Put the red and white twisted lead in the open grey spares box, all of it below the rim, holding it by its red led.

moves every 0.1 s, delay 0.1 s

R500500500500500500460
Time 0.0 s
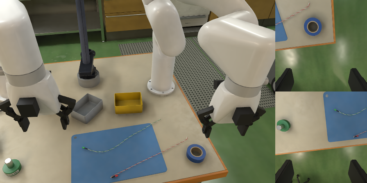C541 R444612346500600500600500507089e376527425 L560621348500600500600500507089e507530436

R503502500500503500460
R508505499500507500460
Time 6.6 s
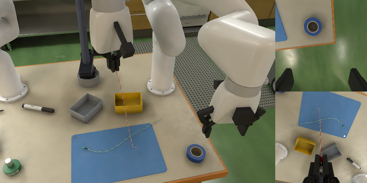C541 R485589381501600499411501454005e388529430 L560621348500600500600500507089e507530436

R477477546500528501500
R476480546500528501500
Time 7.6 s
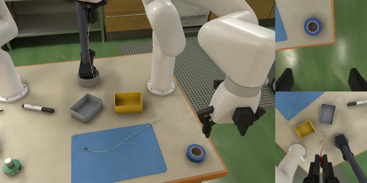C541 R466572423499600498409500541005e363525443 L560621348500600500600500507089e507530436

R500504516500506500500
R500504511500504500500
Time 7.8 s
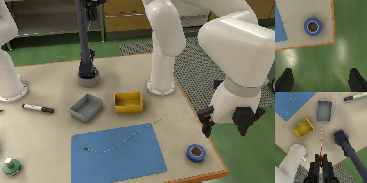C541 R466573427499600498412500547005e362525444 L560621348500600500600500507089e507530436

R500503505
hold
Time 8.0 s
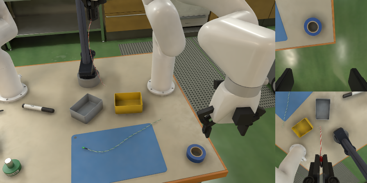C541 R466574430499600498413500550005e362525444 L560621348500600500600500507089e507530436

hold
hold
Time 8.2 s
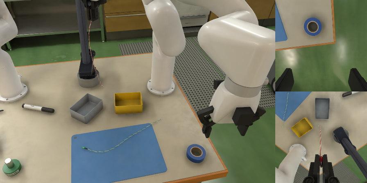C541 R466574430499600498414500550005e362525444 L560621348500600500600500507089e507530436

hold
hold
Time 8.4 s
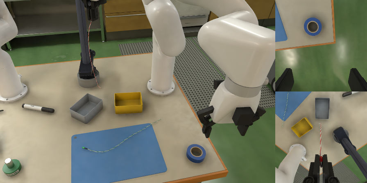C541 R466574430499600498414500550005e362525444 L560621348500600500600500507089e507530436

hold
hold
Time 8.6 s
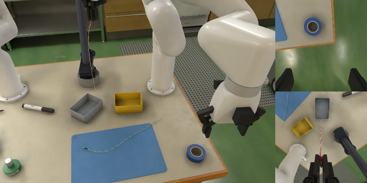C541 R466574430499600498414500550005e362525444 L560621348500600500600500507089e507530436

hold
hold
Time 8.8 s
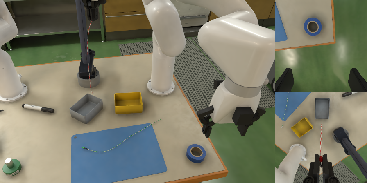C541 R466574430499600498414500550005e362525444 L560621348500600500600500507089e507530436

hold
hold
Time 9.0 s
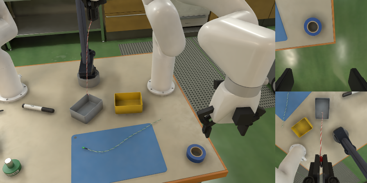C541 R466574430499600498414500550005e362525444 L560621348500600500600500507089e507530436

hold
hold
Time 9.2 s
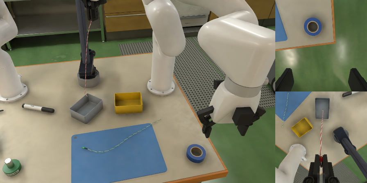C541 R466574430499600498414500550005e362525444 L560621348500600500600500507089e507530436

hold
hold
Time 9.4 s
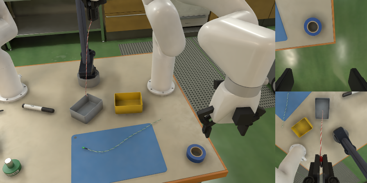C541 R466574430499600498414500550005e362525444 L560621348500600500600500507089e507530436

hold
hold
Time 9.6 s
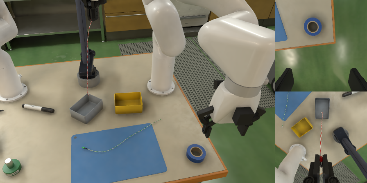C541 R466574430499600498414500550005e362525444 L560621348500600500600500507089e507530436

hold
hold
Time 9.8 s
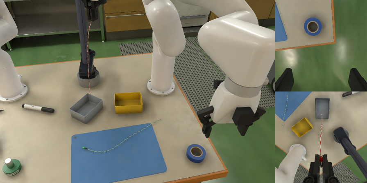C541 R466574430499600498414500550005e362525444 L560621348500600500600500507089e507530436

hold
hold
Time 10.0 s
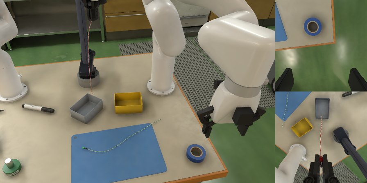C541 R466574430499600498414500550005e362525444 L560621348500600500600500507089e507530436

hold
hold
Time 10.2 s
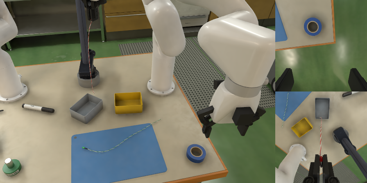C541 R466574430499600498414500550005e362525444 L560621348500600500600500507089e507530436

hold
hold
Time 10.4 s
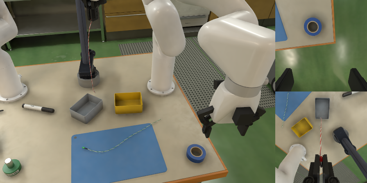C541 R466574430499600498414500550005e362525444 L560621348500600500600500507089e507530436

hold
R500502500500499499500e496500497
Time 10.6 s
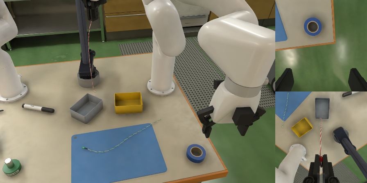C541 R466574430499600498414500550005e362525444 L560621348500600500600500507089e507530436

R500505500500498497500
R499511499499497495500
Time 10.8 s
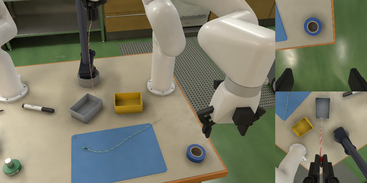C541 R466574430500600498413501549005e361525444 L560621348500600500600500507089e507530436

R499515500499495493500
R497520500500494491500
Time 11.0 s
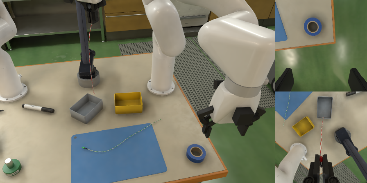C541 R466577430504600498412504547005e359525444 L560621348500600500600500507089e507530436

R495523499501494490500
R491526499502495490500
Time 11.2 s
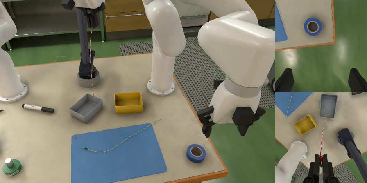C541 R465581430510600498410510543005e355525445 L560621348500600500600500507089e507530436

R488527500504496491500
R485528500505497492500
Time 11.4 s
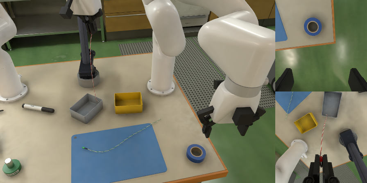C541 R463587430516599500410515540005e349527447 L560621348500600500600500507089e507530436

R484529500506498493500
R484530501506500494500
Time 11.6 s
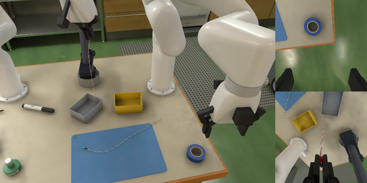C541 R460592430521598504410518539005e343528448 L560621348500600500600500507089e507530436

R485529500505501494500e478509498
R487529500503500494500
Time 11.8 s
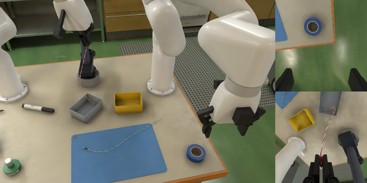C541 R458597430524597508410519540005e338530448 L560621348500600500600500507089e507530436

R489529500502498494500
R491528500501496494500
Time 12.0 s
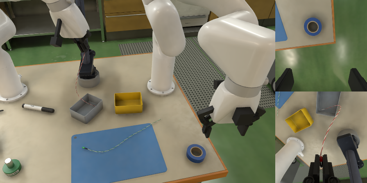C541 R454604430529595510411523540005e334532447 L560621348500600500600500507089e507530436

R493527499501493494500
R494527498500489495500
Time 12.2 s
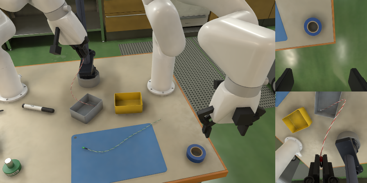C541 R453610430533594512411526537005e332533447 L560621348500600500600500507089e507530436

R495528498501486496500
R497528497501484498500
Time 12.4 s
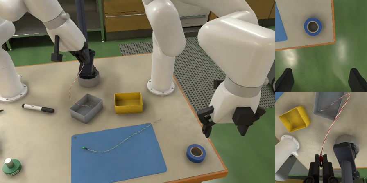C541 R451616430534593515409529529005e331533446 L560621348500600500600500507089e507530436

R498527496501482499500
R500524495500479501500
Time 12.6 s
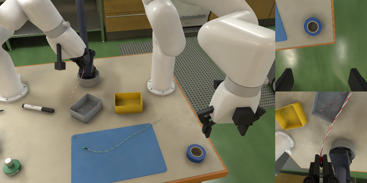C541 R451621429533592520406530519005e333532443 L560621348500600500600500507089e507530436

R501523495499478502500
R504521495499477503500
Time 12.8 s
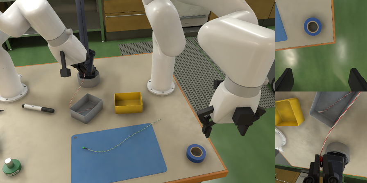C541 R451626428529592525404529504005e338530439 L560621348500600500600500507089e507530436

R503521494499476504500e538490487
R503519493499475504500
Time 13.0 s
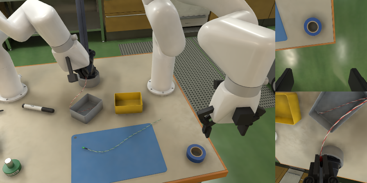C541 R452631427522593529404527488005e345527437 L560621348500600500600500507089e507530436

R502518492499474504500
R501517492499472504500
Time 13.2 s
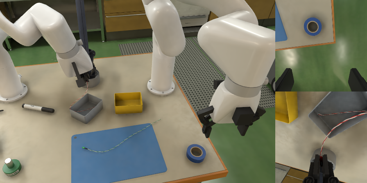C541 R452635426514594531407524470005e354526434 L560621348500600500600500507089e507530436

R499516492500471503500
R499513492501470503500
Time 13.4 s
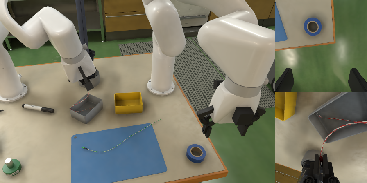C541 R452638424505594533415521452005e362525434 L560621348500600500600500507089e507530436

R499511493502470503500
R500508494503471502500
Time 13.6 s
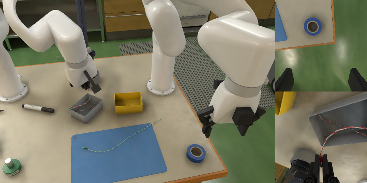C541 R452641422496594534427520435005e370525434 L560621348500600500600500507089e507530436

R499507495504472502500
R500505496505473502500
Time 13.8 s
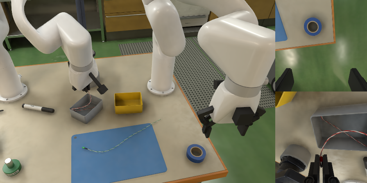C541 R452643421488593534441521422005e377526435 L560621348500600500600500507089e507530436

R500504497505473502500
R500504497504473502500
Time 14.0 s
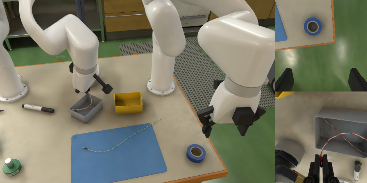C541 R452643420480592534457523413005e382527436 L560621348500600500600500507089e507530436

R500505496502473501500
R499507496501473501500
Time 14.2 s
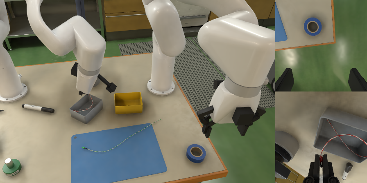C541 R452644420474591533470525408005e387528436 L560621348500600500600500507089e507530436

R499508496500472500500
R500509497499471498500
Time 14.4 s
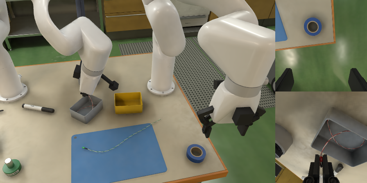C541 R452646419466590527493526404005e391529437 L560621348500600500600500507089e507530436

R502509499498470497500e505502508
R503509501499471496500
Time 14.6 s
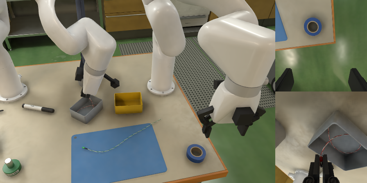C541 R452648418463591519514525404005e392530437 L560621348500600500600500507089e507530436

R504509503501471494500
R503510502504473493500
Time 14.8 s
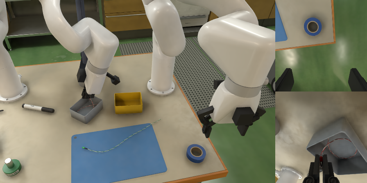C541 R452650418462592511534524409005e393530439 L560621348500600500600500507089e507530436

R502512502507473492500
R498514500510476493500
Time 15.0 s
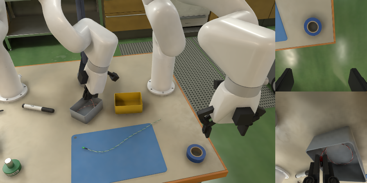C541 R453651419465593507548525416005e393530439 L560621348500600500600500507089e507530436

R497514499513478494500
R497514498513480496500
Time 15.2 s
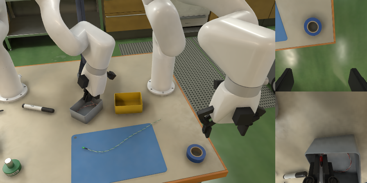C541 R453655419469595508567528431005e392530439 L560621348500600500600500507089e507530436

R496513498513483497500
R497510498510488499500
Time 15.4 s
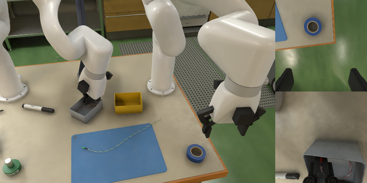C541 R452657419469594513576532444005e394530438 L560621348500600500600500507089e507530436

R498506497507493500500
hold
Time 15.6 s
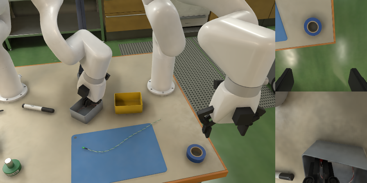C541 R451659418469593517580536452005e396531437 L560621348500600500600500507089e507530436

R500501499501499499500
R500500500
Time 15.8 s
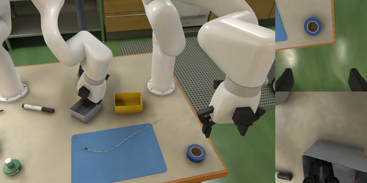C541 R451660418468593518581536454005e397531437 L560621348500600500600500507089e507530436

hold
hold
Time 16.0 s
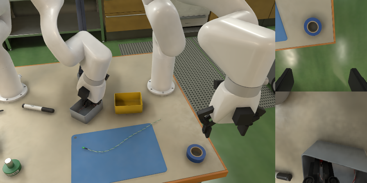C541 R451660418469593518581536454005e397531437 L560621348500600500600500507089e507530436

hold
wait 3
R502499497500500500510
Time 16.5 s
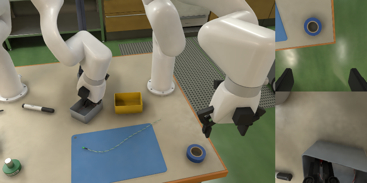C541 R451660418469593518581536454005e396531437 L560621348500600500600500507089e507530436

R503498494500500500520
R504498492
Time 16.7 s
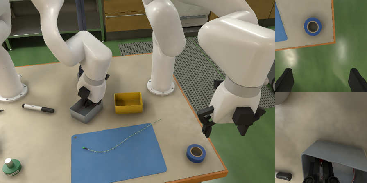C541 R452659417469593518581536454005e396531436 L560621348500600500600500507089e507530436

R504499494500500501523
R502499496
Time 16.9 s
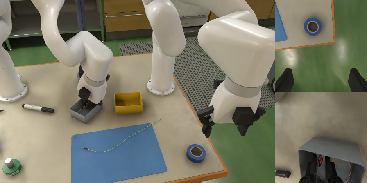C541 R452659416469593518581536454017e397532436 L560621348500600500600500507089e507530436

R501499499500500500500
hold
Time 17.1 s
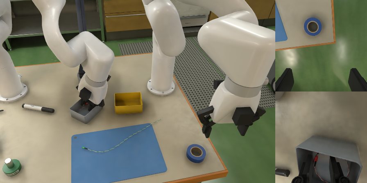C541 R453659415468593518581536454030e398532436 L560621348500600500600500507089e507530436

hold
R500496500
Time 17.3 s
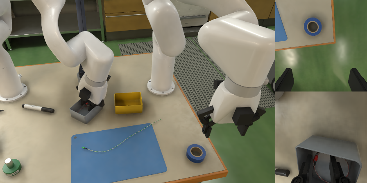C541 R453659415469593518581536454030e398532436 L560621348500600500600500507089e507530436

R500491500
R500482500
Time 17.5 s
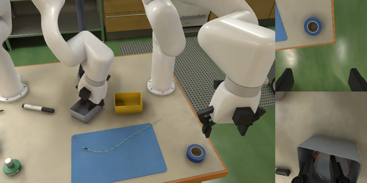C541 R453658415469593518581536454030e397532436 L560621348500600500600500507089e507530436

R500474500
R501463499
